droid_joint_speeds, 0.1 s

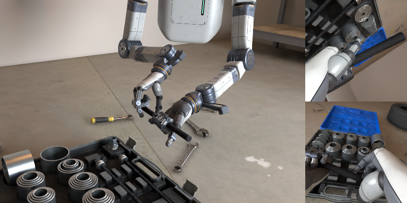R joints -5 12 -41 113 -41 -84 109, 392 -97 235, 45 19 -88, 52 -85 8, 23, tips 15 21 124, 15 74 125, 6 43 74, -10 40 66, -21 39 59. L joints 15 6 -35 70 90 -14 100, 527 -68 279, 65 -66 39, -28 27 92, 0, tips 64 -96 79, 22 -42 57, 5 -43 52, -12 -42 49, -29 -43 58. Torso joints 27. Camera 1288 18 643, -92 -11 -38, -13 99 4

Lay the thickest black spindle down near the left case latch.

[0.00, 0.00, 0.00, 0.00, 0.00, 0.00, 0.00, 0.81, 0.000, 0.039, 0.000, 0.000, -0.053, 0.000, 0.000, 0.000, 0.000, 0.000, 0.000, 0.000, 0.000, 0.000, 0.000, 0.00, 0.00, 0.00, 0.00, 0.00, 0.00, 0.00, 1.00, 0.000, 0.000, 0.000, 0.000, 0.000, 0.000, 0.000, 0.000, 0.000, 0.000, 0.000, 0.000, 0.000, 0.000, 0.000, 0.000]
